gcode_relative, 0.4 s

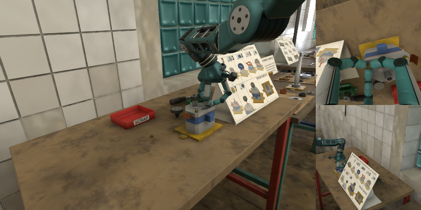R 517 -170 90, 0 1 -100, 59 80 0, 11, tips 0 -14 135, 12 7 135, -12 7 135. Base. Camera 70 353 346, 79 -51 -34, -56 -82 -8

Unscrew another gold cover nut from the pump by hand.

G91 G1 X-0.5 Y0.0 Z0.2 A-0.3 B0.1 C-27.8 S7.3
M100 (thumb) 0.0 2.7 1.2
M100 (index) -2.3 -1.0 1.0
M100 (middle) 1.6 -1.2 1.2
